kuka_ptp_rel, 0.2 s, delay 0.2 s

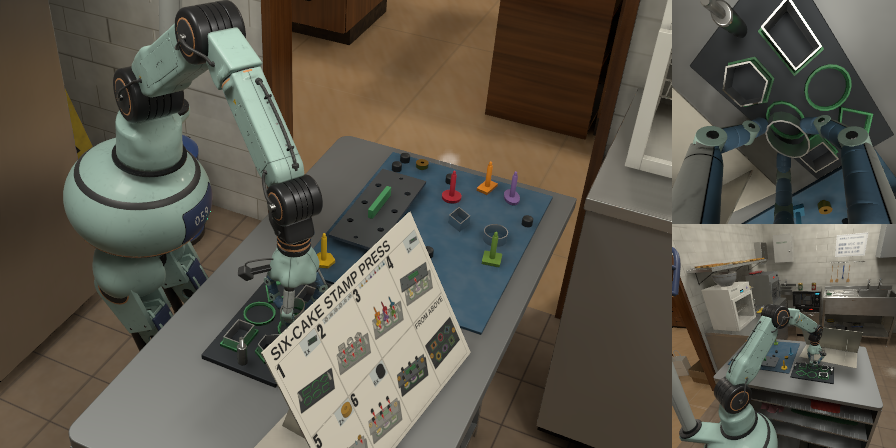R joints 38 38 85 4 53 -140, 438 -353 63, -2 0 -100, -17 99 0, 42, tips 0 -29 146, 25 14 146, -26 14 146. Torso joints 303. Base. Camera 869 -1511 1211, -23 76 -61, 95 30 2

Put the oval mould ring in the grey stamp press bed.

PTP_REL {A1 0.13, A2 0.14, A3 0.50, A4 0.46, A5 -1.01, A6 0.04}
GRIP(27.6)
